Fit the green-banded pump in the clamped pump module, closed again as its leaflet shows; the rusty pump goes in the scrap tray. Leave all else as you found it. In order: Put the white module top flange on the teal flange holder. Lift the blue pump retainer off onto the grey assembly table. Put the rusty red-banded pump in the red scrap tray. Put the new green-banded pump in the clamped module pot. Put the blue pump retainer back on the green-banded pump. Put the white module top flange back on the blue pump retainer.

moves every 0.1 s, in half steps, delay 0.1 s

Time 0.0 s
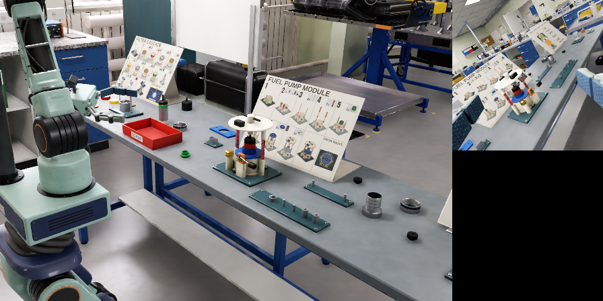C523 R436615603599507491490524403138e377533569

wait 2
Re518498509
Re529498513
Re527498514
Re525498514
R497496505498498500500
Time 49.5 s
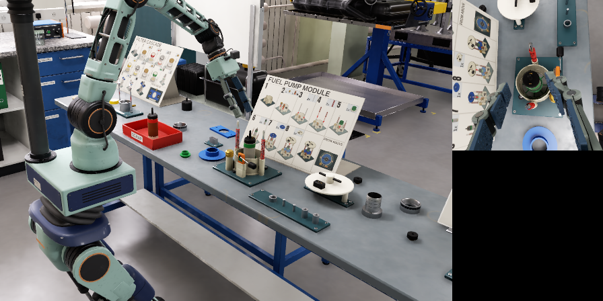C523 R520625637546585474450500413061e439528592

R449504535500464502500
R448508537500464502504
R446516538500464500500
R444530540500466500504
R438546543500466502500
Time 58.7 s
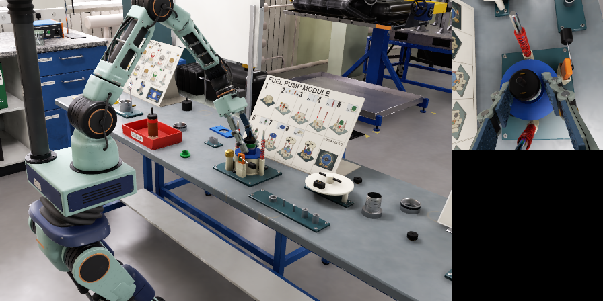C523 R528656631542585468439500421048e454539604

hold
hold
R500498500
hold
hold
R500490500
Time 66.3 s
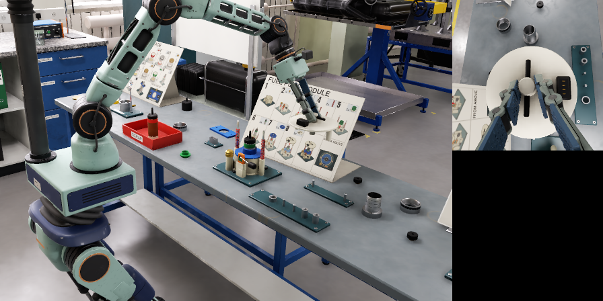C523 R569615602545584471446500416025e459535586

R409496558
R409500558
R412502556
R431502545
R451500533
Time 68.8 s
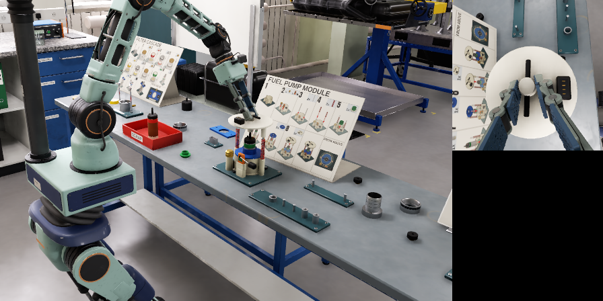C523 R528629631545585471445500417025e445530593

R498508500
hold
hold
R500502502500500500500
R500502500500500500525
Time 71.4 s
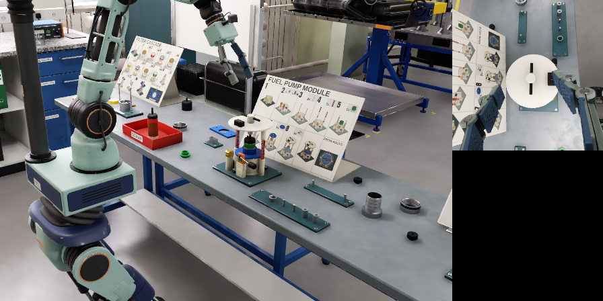C523 R520597637545585471445500416081e435526588

hold
hold
hold
hold
hold
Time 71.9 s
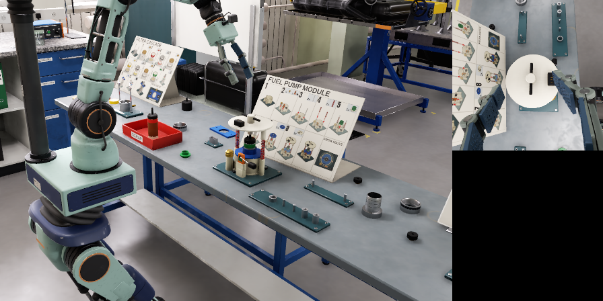C523 R520597637545585471445500416081e435526588

done
